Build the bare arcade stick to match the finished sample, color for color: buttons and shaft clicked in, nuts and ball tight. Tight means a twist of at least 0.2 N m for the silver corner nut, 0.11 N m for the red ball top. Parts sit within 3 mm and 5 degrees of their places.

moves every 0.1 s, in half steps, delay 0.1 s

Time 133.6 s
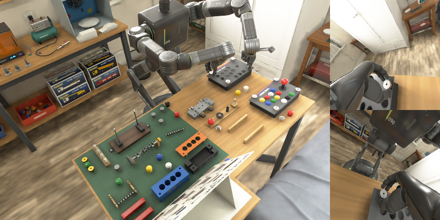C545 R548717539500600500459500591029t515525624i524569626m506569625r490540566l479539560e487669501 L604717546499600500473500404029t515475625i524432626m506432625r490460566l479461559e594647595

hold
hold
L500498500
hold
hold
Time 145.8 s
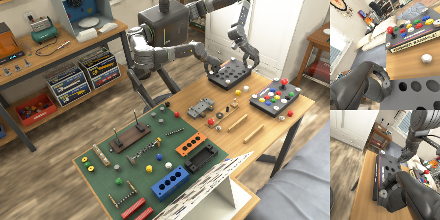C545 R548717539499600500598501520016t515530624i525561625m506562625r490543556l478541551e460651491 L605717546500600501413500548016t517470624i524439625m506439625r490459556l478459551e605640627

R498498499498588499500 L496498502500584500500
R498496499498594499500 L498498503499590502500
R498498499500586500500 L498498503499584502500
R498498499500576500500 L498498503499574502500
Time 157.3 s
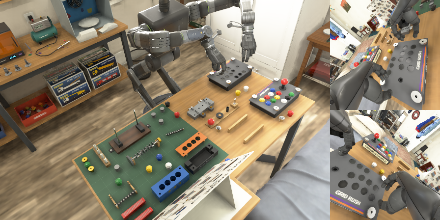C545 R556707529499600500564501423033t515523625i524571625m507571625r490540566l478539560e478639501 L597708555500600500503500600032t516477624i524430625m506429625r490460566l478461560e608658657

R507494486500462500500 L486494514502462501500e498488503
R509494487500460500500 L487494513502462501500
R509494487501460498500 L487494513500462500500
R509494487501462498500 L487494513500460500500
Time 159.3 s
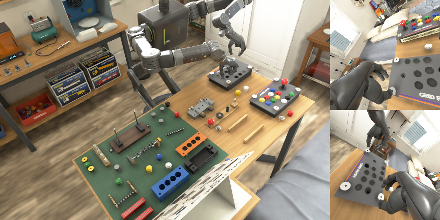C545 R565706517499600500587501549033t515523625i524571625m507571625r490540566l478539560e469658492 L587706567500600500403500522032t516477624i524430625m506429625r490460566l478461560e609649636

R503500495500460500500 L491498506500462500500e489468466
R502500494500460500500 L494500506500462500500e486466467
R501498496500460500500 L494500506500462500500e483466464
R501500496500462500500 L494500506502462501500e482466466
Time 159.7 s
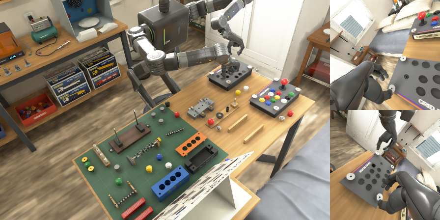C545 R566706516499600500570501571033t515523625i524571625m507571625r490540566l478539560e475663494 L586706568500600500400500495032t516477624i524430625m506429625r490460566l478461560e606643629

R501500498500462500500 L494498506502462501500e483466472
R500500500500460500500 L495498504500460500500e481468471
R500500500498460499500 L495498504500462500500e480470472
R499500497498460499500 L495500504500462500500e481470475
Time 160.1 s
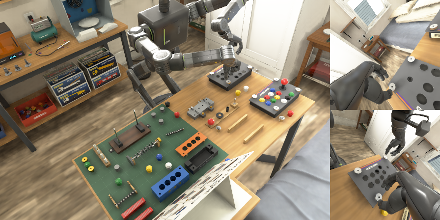C545 R567706515499600500548500588033t515523625i524571625m507571625r490540566l478539560e482665498 L585706569500600500405500468032t516477624i524430625m506429625r490460566l478461560e603637623

R498500499500468500500 L496500502500462500500e479472474
R499498502500482500500 L496498502500460500500e478470475
R497498501500494500500 L496498502500466500500e482476481
L497498501500482500500
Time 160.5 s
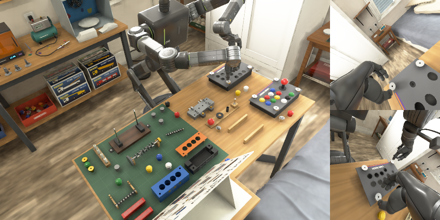C545 R567707515500600500527500596033t515523625i524571625m507571625r490540566l478539560e488665502 L585707570500600500418500443032t516477624i524430625m506429625r490460566l478461560e599630618

hold
L499498502
R499498502
hold
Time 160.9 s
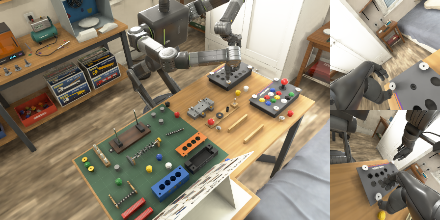C545 R567707515500600500527500596033t515523625i524571625m507571625r490540566l478539560e489665502 L585707570500600500423500437032t516477624i524430625m506429625r490460566l478461560e597629617

hold
R498508499 L497510501
R501520498 L497522501501498498500
R502530497500498500500 L498530499
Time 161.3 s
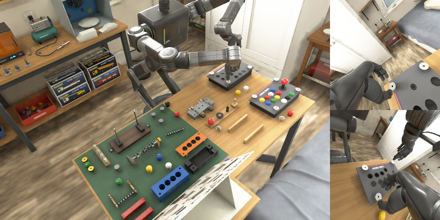C545 R567707515500600500527500596033t515523625i524571625m507571625r490540566l478539560e489665502 L585707570500600500423500437032t516477624i524430625m506429625r490460566l478461560e598629617

R501532498 L498532499
R498530499 L497528501
R497522501 L497522501
R497512501 L497514501
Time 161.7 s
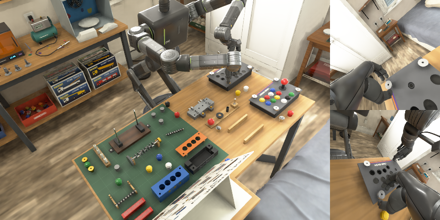C545 R568714514500600500526500596033t515523625i524571625m507571625r490540566l478539560e490669503 L585714569500600501423500436032t516477624i524430625m506429625r490460566l478461560e598633614

R497508501 L497508501
hold
hold
hold
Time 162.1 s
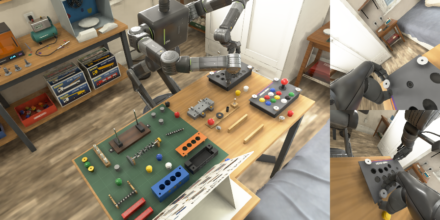C545 R568716514500600500526500596033t515523625i524571625m507571625r490540566l478539560e490670503 L585716569500600500423500436032t516477624i524430625m506429625r490460566l478461560e599634613

Rt500503500i500497500m500497500 Lt499497500i500503500m500503500
Rt500506500i500495500m500495500 Lt499495500i500505500m500505500
Ri500495500m500495500 Lt500495500m500505500
Rt500505500i500495500m500495500 Lt500495500i500505500m500505500
Rt500505500i500495500m500495500 Lt500496500i500505500m500505500
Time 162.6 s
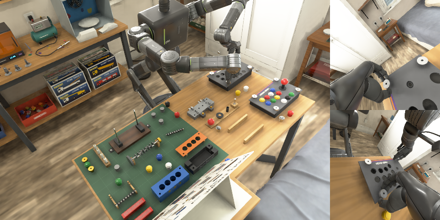C545 R568716514500600500526500596024t515528625i524566625m507566625r490540566l478539560e490670503 L585716569500600500423500436023t515473624i524434625m506434625r490460566l478461560e599634613

Ri500494500m500499500 Lt500501500i500505500m500505500
Rt500503499i499498499m499498499 Lt500499500i500501500m500501500
Rt501510497i498496498m499495498r500500498l501500498 Lt501491498i499503499m500503498r500500499l501500499
Rt501513496i498495498m500494497r500500497 Lt501484496i499506498m500505497r500500497l501500497
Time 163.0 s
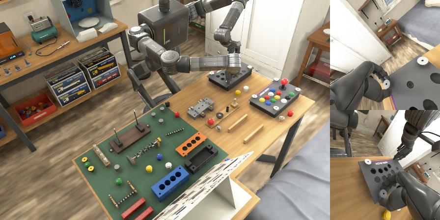C545 R568716514500600500526500596019t515530625i524563626m506564626r490540566l478539560e490670503 L585716569500600500423500436020t515472625i524437626m506437626r490460566l478461560e599634613

Rt501512496r500500497l501500497 Lt502481494i499508497m500507496
R497498501500508500500i499493498m500493498r500500497 L497498501500508500500r500500497l501500497
R497498501500542500500t501511497r500500497l501500498e459494472 L499498502500542500500i499509497m500508497r500500497e502490516
R497498501498580499500r500500497l501500498 L499498502500580500500r500500497l500500498
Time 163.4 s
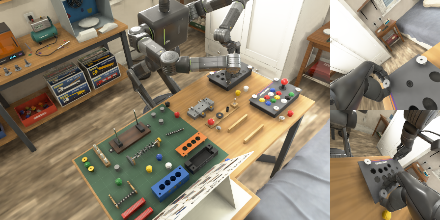C545 R568717514499600500531500595018t515531624i524563625m507564625r490540562l479539556e489670502 L585717569500600500420500440017t515469624i524438625m506437625r490460562l479461556e599634613

R497496501498600499500t501512496r500500497l500500498 L499496502500600500500r500500497l500500498
R498496499501602498500t502515496i499492498m499492497l500500498e424464463 L497498501500600500500e529514575
R498496499501594498500t502516495i499491497m499491496r500501497l500500498e445442478 L497498501498592499500r500499497l500499498
R497498501501584498500l500501498 L497498501498584499500e528538587
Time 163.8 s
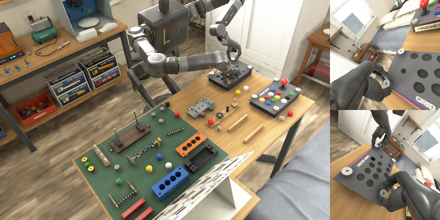C545 R568716514499600500583501555017t515531624i524563625m506563625r490540559l479539554e474666494 L585717569500600501400500503016t516470624i525438625m506438625r490460559l479460554e602633624

R499498502499578497500 L497498501500578500500e527548593
R500496500500576500500t502516495r500501499l500501499 L497498501500574500500t500483495r499499499l500499498
R497496501500574500500e506458509 L497496501498574499500e514552601
R497498501500576500500e514502504 L497498501498576499500
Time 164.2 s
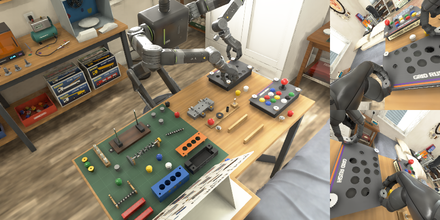C545 R568717514499600500600501504016t514531624i524563625m506563625r490541557l478541552e469653493 L585717569500600500416500554016t516470624i525438625m506438625r490459557l478459552e607641642

R498498499500586500500r499501499l500501499e525524505 L497498501500584500500r500499499
R498496499500594500500 L497496501500592500500
R498496499498590499500 L497498501499588502500
R498496499498582499500 L497498501499582502500
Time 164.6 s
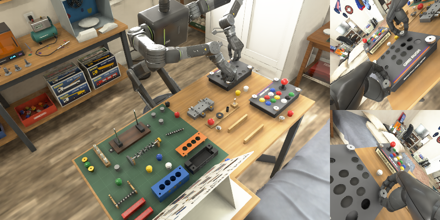C545 R568717515499600501585501447016t514531624i524563625m505562625r490542556l478542551e474654495 L585717570500600500461500592016t516469624i525438625m506438625r490458556l478459551e606650661

R497496498500578500500 L497498501500578500500
R497496498500576500500e559494535 L497498501498574499500
R497496498500574500500 L498496499498574499500e505524503
R498496499499576502500m501494498r500501500e534498525 L497496501498576499500e508536491
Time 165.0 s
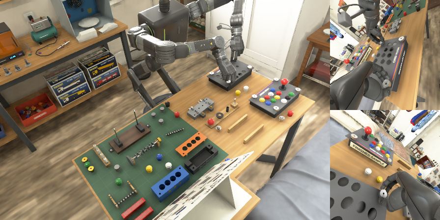C545 R568717515500600501545500411016t515531624i524563625m505562625r490542556l478542551e485653500 L585717570500600500514500599016t515469624i525438625m506438625r490458556l478459551e605653668

R497498498499582502500 L497498501500580500500e511538476
R499498497499588502500 L497498501500586500500
R499496497500594500500e564538552 L497498501500596500500
R497496498500602500500 L497498501500604500500
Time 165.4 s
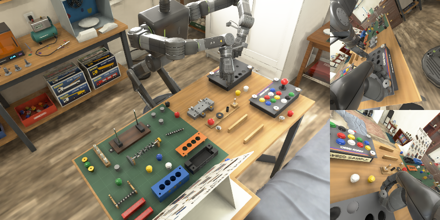C545 R568716514500600500489500401017t513530624i524561625m507562625r490543556l478542551e496655509 L585717570500600500565500576016t516469624i525438625m506437625r490458556l478459551e607659664

R497498498502608501500e562534566 L497498501500608500500
R496498499502604501500e557502572 L497498501500602500500
R496496499500572500500 L496498499500572500500
hold
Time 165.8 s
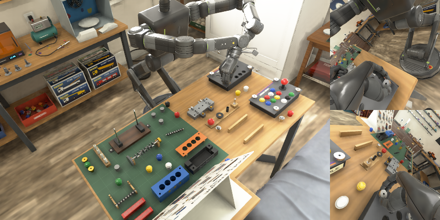C545 R568716514500600500427500432017t513530624i524561625m507563625r490543556l478542551e508660521 L585717569499600500599501514016t516469624i525438625m506437625r490458556l478459551e610659647

Rt505518494i498493498m499493497
hold
hold
Rt502510498i499496499m500496499 Lt500490498i499505499m500505499r500499500
